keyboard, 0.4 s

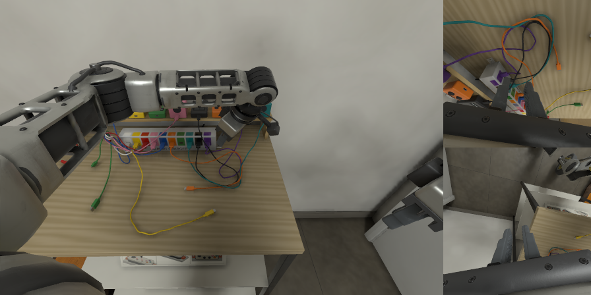R 300 310 165, -8 98 16, -90 0 -44, 19. L 8 359 436, -33 89 30, -59 5 -81, 26. Base. Head 25 42. Camera 504, 0 67 74, 100 0 0

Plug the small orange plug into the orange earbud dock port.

L> a72 f36 s52 k4 q19 l3
